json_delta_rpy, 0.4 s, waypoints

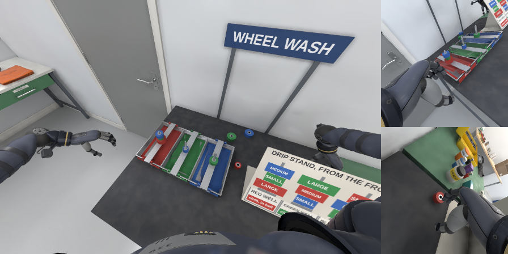R 302 -674 84, -11 14 -98, -59 -81 -5, 62, tips 15 8 124, 24 85 125, 6 85 125, -10 40 66, -22 39 59. L 504 343 167, -10 -34 -93, -50 83 -25, 60, tips 15 -9 124, 21 -84 125, 4 -84 125, -13 -84 122, -27 -86 109. Base. Head -8 50. Camera 127 -10 717, 64 -9 -77, -14 -99 0

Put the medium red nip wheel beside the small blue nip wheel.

{"right": {"position": {"x": -46.7, "y": -52.7, "z": -31.8}, "rotation": {"roll": 0.3, "pitch": 0.0, "yaw": -18.5}, "thumb": {"thumb_x": 0.1, "thumb_y": 0.1, "thumb_z": 0.0}, "index": {"index_x": 0.1, "index_y": 1.0, "index_z": -0.1}, "middle": {"middle_x": 0.0, "middle_y": 0.2, "middle_z": 0.0}, "ring": {"ring_x": -0.1, "ring_y": 0.1, "ring_z": -0.5}, "little": {"little_x": 0.5, "little_y": 0.4, "little_z": -0.3}}, "left": {"grip": 0.62, "thumb": {"thumb_x": 0.0, "thumb_y": -0.1, "thumb_z": 0.0}, "index": {"index_x": 0.0, "index_y": -0.1, "index_z": -0.1}, "middle": {"middle_x": 0.0, "middle_y": -0.2, "middle_z": 0.0}, "ring": {"ring_x": 0.0, "ring_y": 0.6, "ring_z": -0.1}, "little": {"little_x": 0.0, "little_y": 0.8, "little_z": 0.5}}, "base": {"forward": 0.2, "left": 0.0, "turn_left": 0.0}}
